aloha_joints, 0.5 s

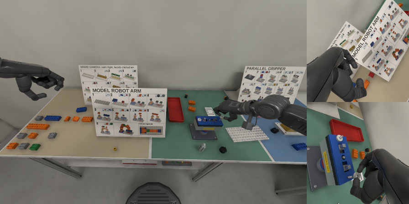R joints 53 83 -63 114 76 -43 -13, 432 -369 997, 17 -18 -97, 75 66 1, 6, tips 18 31 107, 18 60 108, 6 44 67, -10 42 60, -21 40 54. L joints 88 87 -57 115 103 -80 1, 368 362 1215, 0 0 -100, -86 51 0, 15, tips 17 -26 107, 17 -68 108, 6 -43 74, -10 -40 66, -22 -39 59. Torso joints 376. Base. Head 0 45. Camera 72 0 1470, 71 0 -71, 0 -100 0
[1.528, 1.512, -0.996, 1.999, 1.798, -1.403, 0.011, 0.16, 0.017, -0.026, 0.107, 0.017, -0.068, 0.108, 0.006, -0.043, 0.074, -0.010, -0.040, 0.066, -0.022, -0.039, 0.059, 0.933, 1.453, -1.106, 1.986, 1.321, -0.756, -0.224, 0.06, 0.018, 0.031, 0.107, 0.018, 0.060, 0.108, 0.006, 0.044, 0.067, -0.010, 0.042, 0.060, -0.021, 0.040, 0.054, 0.376, 0.000, 0.000, 0.000, 0.001, 0.784]

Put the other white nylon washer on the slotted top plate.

[1.528, 1.512, -0.996, 1.999, 1.798, -1.403, 0.011, 0.16, 0.017, -0.025, 0.107, 0.017, -0.068, 0.108, 0.007, -0.044, 0.073, -0.010, -0.040, 0.066, -0.022, -0.039, 0.059, 0.909, 1.446, -1.121, 1.977, 1.296, -0.723, -0.218, 0.00, 0.017, 0.033, 0.105, 0.019, 0.056, 0.106, 0.006, 0.044, 0.067, -0.010, 0.042, 0.060, -0.021, 0.040, 0.054, 0.376, 0.000, 0.000, -0.001, 0.000, 0.784]
